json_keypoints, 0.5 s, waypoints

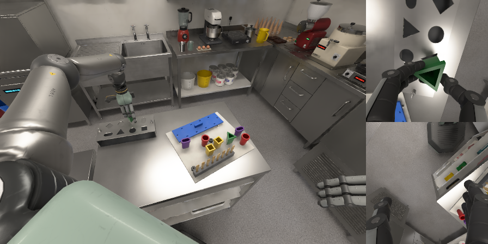R 378 -304 367, 0 0 -100, 0 100 0, 126, tips 0 -75 145, 23 74 147, 0 74 147, -23 74 147. L 556 588 154, -3 -3 -100, 72 69 -4, 36, tips 0 30 145, 23 -13 148, 0 -23 146, -23 -78 145. Base. Head 25 47. Camera 127 35 752, 61 29 -74, 43 -90 0
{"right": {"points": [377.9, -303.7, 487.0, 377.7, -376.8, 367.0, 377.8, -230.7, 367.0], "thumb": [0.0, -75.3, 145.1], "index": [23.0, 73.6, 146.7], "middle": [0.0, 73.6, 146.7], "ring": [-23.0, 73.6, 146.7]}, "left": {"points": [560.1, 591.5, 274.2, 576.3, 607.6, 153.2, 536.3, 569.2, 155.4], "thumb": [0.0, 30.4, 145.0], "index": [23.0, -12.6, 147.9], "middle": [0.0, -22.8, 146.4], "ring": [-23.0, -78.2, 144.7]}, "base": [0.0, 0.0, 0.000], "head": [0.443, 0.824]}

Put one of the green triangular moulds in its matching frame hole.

{"right": {"points": [377.8, -303.9, 487.0, 377.7, -376.8, 366.9, 377.8, -230.7, 367.0]}, "left": {"points": [563.7, 590.9, 263.2, 573.4, 601.6, 142.3, 544.7, 573.1, 144.3], "thumb": [0.0, 21.5, 143.0], "index": [23.0, -3.3, 143.9], "middle": [0.0, -17.8, 145.3], "ring": [-23.0, -77.9, 144.9]}, "head": [0.441, 0.824]}
